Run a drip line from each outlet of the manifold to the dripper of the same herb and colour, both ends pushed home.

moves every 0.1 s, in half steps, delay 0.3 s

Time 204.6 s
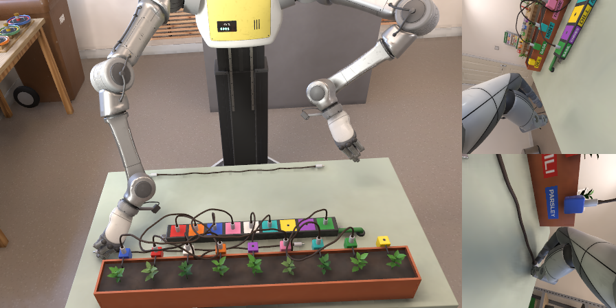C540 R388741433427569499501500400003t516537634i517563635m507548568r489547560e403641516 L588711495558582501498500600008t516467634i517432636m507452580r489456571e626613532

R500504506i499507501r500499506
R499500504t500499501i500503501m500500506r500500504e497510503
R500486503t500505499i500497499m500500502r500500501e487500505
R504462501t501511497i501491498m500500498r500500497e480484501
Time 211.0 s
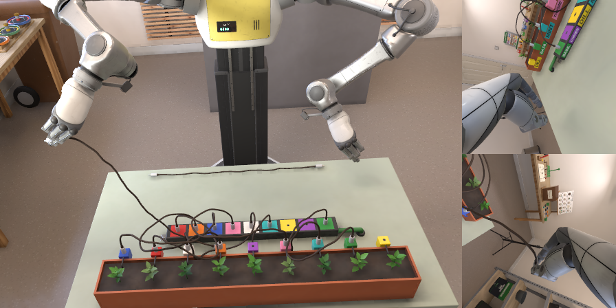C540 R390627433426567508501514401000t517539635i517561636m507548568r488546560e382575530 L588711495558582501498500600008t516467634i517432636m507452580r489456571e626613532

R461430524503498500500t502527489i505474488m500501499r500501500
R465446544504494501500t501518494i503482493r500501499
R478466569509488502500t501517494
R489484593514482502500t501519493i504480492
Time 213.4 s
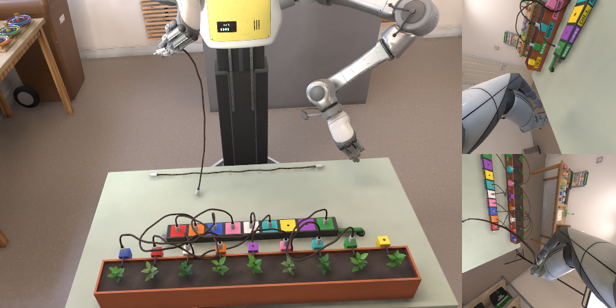C540 R459604480424565497533535412001t516538635i517562636m507549567r488547559e405547531 L588711495558582501498500600008t516467634i517432636m507452580r489456571e626613532

R605486504t502518494r500500501
R606486505t502518494e606494485
R606484505t502518494e612478505
R601488505t502520493i504480492e609482511
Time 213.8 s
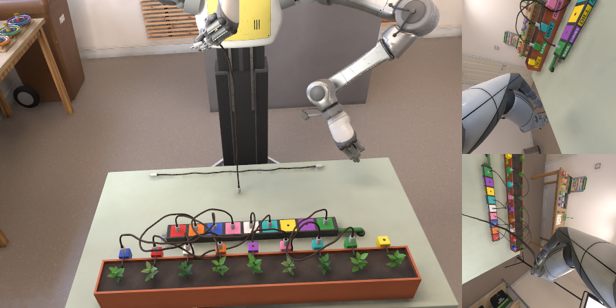C540 R482601481424565497533535412001t516538635i517562636m507549567r488547560e427544525 L588711495558582501498500600008t516467634i517432636m507452580r489456571e626613532

R595490506t502523492i504477490e599498504
R572504504t503526490i504474488e575512495
R541520502t503529489i502472487
R507540501t504532487i502469485
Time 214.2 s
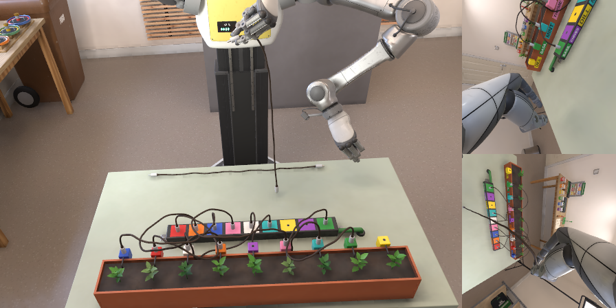C540 R504599481424564497533535412000t516539635i521561637m507549567r488547560e449541527 L588711495558582501498500600008t516467634i517432636m507452580r489456571e626613532

R480552501t503524491i503477490r500500499
R460558502t502518494i503482493
R446558502499500499500t503517494
R452548502t503518494
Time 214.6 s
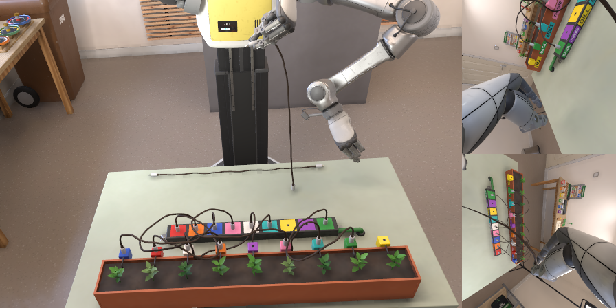C540 R509606481424565497533535412000t516539635i518561636m507549567r488547560e453544524 L588711495558582501498500600008t516467634i517432636m507452580r489456571e626613532

R472522501500502500500t503520493i504480492
R492504503t503518494i503482493
Rt503518494r500500501
Rt503518494
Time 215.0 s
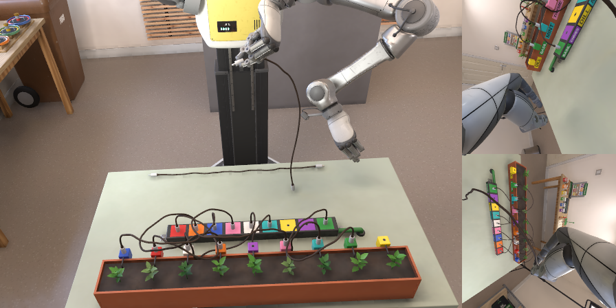C540 R500616481424565497533534412001t516538635i518561636m507549567r488547559e446547521 L588711495558582501498500600008t516467634i517432636m507452580r489456571e626613532

hold
hold
R493498502 L496496502
R493496502
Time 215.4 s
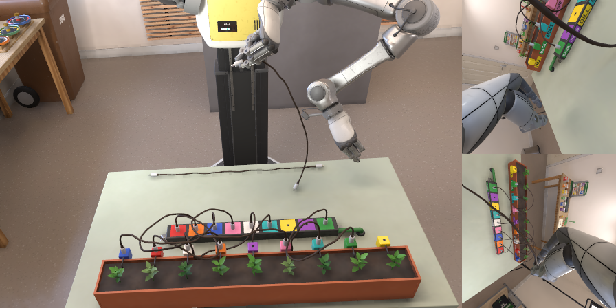C540 R501616481424565497532534412001t516538635i517561636m507549567r488547560e446547521 L588711495558582501498500600008t516467634i517432636m507452580r489456571e626613532

hold
R497498503 L499496501
hold
hold
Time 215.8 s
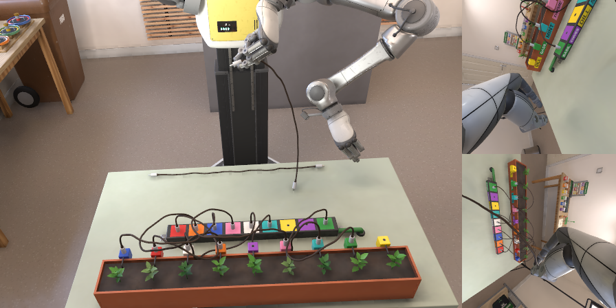C540 R500615481424565497532534412001t516538635i517561636m507549567r488547560e446547521 L588711495558582501498500600008t516467634i517432636m507452580r489456571e626613532

hold
R458520502497500500500e473504497
R416540500496502502500
R391552498496504502500
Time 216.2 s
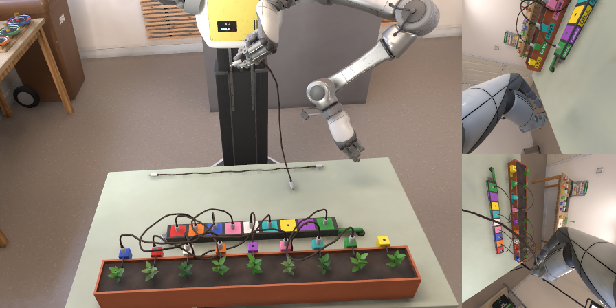C540 R500616481424565497532534412001t516538635i517561636m507549567r488547560e446547521 L588711495558582501498500600008t516467634i517432636m507452580r489456571e626613532

R388552498494504500500
R392552499493504502500
R395550499e421524501
R395550499496504502500
